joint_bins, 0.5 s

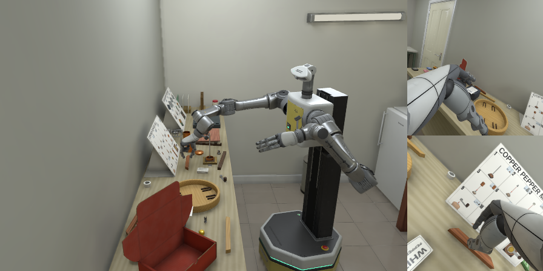R joints 80 26 -61 62 -136 77 -125, 790 -18 72, 4 -10 -99, 100 -8 5, 14, tips 15 30 134, 16 72 135, 7 47 80, -11 44 71. L joints -11 62 51 130 -112 63 -107, 479 434 308, 70 -51 -50, -69 -67 -28, 104, tips 9 10 133, 25 -112 135, 6 -113 135, -11 -113 131. Torso joints 675. Base. Camera 1037 1835 948, -17 -91 -37, -98 19 -2

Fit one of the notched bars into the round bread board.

142 139 125 146 128 197 177 37 128 123 129 127 132 129 128 129 129 128 128 129 128 128 128 128 128 128 128 255 128 128 128 128 128 128 128 128 128 128 128 128 128 128 128 128
